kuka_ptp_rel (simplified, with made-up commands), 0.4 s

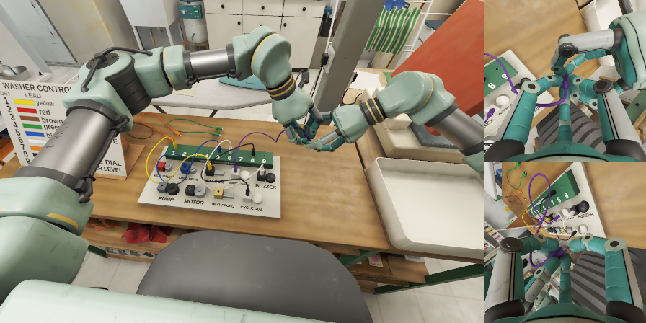R joints 69 48 -61 100 -96 84 -9, 501 -127 1014, 0 71 -71, -86 -36 -35, 18, tips 0 -19 132, 14 7 132, -14 9 132. L joints 92 13 -85 91 -103 76 -35, 501 -116 1041, 1 -53 -85, 1 -85 53, 7, tips 0 13 146, 9 -7 146, -9 -6 146. Torso joints 379. Base. Camera 103 7 1408, 62 7 -78, 12 -99 0

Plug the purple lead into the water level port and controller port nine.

R: GRIP(33.8)
R: SET_thumb({thumb_x 0.0, thumb_y -3.1, thumb_z 0.3})
R: SET_index({index_x 4.7, index_y 2.5, index_z 0.9})
R: SET_middle({middle_x -3.9, middle_y 2.3, middle_z 0.2})
L: GRIP(6.7)
L: SET_thumb({thumb_x 0.0, thumb_y 3.0, thumb_z 2.5})
L: SET_index({index_x 3.5, index_y -1.9, index_z 4.0})
L: SET_middle({middle_x -4.3, middle_y -2.4, middle_z 4.8})
